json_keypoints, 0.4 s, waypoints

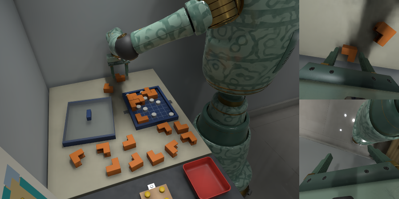R 131 -283 696, -26 4 -96, 3 100 3, 110. L 527 244 790, -1 -1 -100, 56 83 -1, 62. Base. Camera -202 898 1410, 48 -60 -64, -78 -63 0
{"right": {"points": [162.8, -286.9, 811.3, 129.2, -347.5, 693.7, 133.0, -217.6, 697.6]}, "left": {"points": [527.8, 245.1, 909.8, 550.1, 277.2, 789.3, 504.1, 209.9, 790.4]}, "base": [0.0, 0.0, 0.000]}

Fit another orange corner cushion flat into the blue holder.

{"right": {"points": [162.8, -287.0, 811.2, 129.3, -347.5, 693.6, 133.1, -217.6, 697.5]}, "left": {"points": [527.2, 245.0, 899.3, 549.5, 277.3, 778.8, 503.5, 209.9, 779.9]}, "base": [-0.1, 0.0, 0.000]}
